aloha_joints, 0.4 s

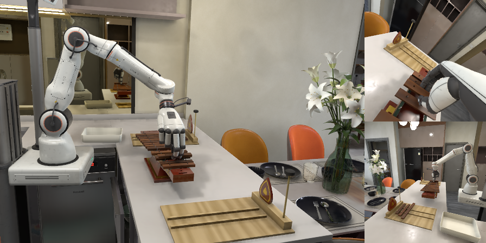R joints -3 10 114 -64 70 88, 570 -106 146, 0 -1 -100, 18 -98 1, 19, tips 22 46 176, 34 86 178, 9 86 177, -14 61 79, -31 60 72. Torso joints 585. Base. Camera 444 -1320 589, 12 96 -24, 99 -11 5
[-0.050, 0.176, 1.984, -1.114, 1.218, 1.536, 0.14, 0.022, 0.046, 0.176, 0.034, 0.086, 0.178, 0.009, 0.086, 0.177, -0.014, 0.061, 0.079, -0.031, 0.060, 0.072, 0.585, 0.000, 0.000, 0.000]

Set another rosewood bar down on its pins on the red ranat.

[-0.050, 0.178, 1.988, -1.115, 1.211, 1.546, 0.03, 0.026, 0.071, 0.167, 0.032, 0.073, 0.174, 0.009, 0.074, 0.172, -0.015, 0.061, 0.080, -0.031, 0.059, 0.072, 0.585, 0.000, 0.000, 0.000]
